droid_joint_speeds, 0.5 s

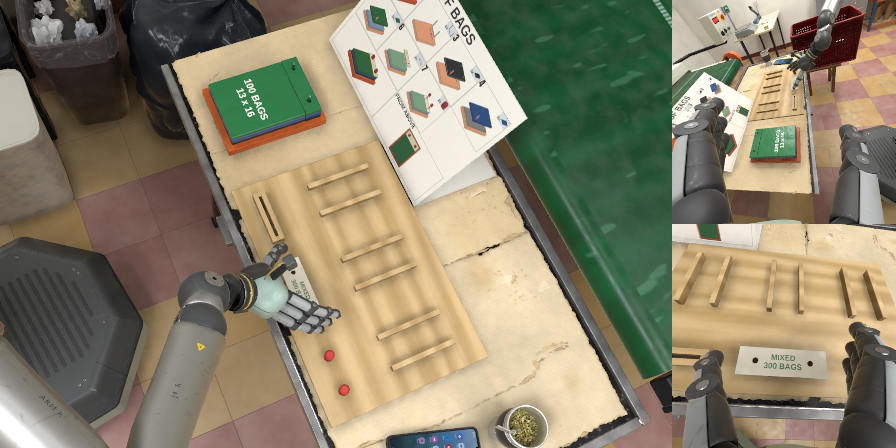R joints 85 80 -120 125 -13 -51 -169, 537 -385 847, 73 -14 -67, -7 -99 13, 126, tips 0 -81 142, 23 79 144, 0 78 144, -23 78 144. L joints 72 56 -52 94 -66 41 121, 567 138 1128, 2 -91 -41, -93 14 -35, 126, tips 0 76 145, 23 -74 147, 0 -74 147, -23 -74 147. Torso joints 701. Base. Camera 281 -617 2013, 29 24 -93, 82 -56 12

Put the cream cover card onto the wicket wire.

[-0.12, -0.08, -0.06, -0.10, 0.27, 0.01, -0.13, 0.00, 0.000, 0.000, 0.000, 0.000, 0.000, 0.000, 0.000, 0.000, 0.000, 0.000, 0.000, 0.000, 0.00, 0.00, 0.00, 0.00, 0.00, 0.00, 0.00, 0.00, 0.000, 0.000, 0.000, 0.000, 0.000, 0.000, 0.000, 0.000, 0.000, 0.000, 0.000, 0.000, 0.000, 0.000, 0.000, 0.000]
